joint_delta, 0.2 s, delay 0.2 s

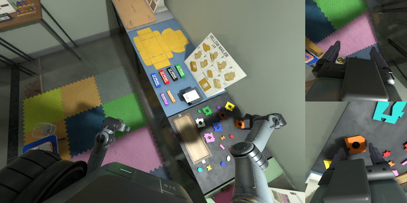R joints 38 24 34 35 22 -78 27, 492 -636 45, 0 0 -100, -100 -2 0, 75. L joints -41 -3 3 131 -6 -90 2, 200 250 65, 0 0 -100, 0 -100 0, 94. Torso joints 500. Base. Camera 210 15 844, 30 9 -95, 29 -96 0

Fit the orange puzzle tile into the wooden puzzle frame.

R497498498511506492495500 L499498501508500493497500 T489 B500500500
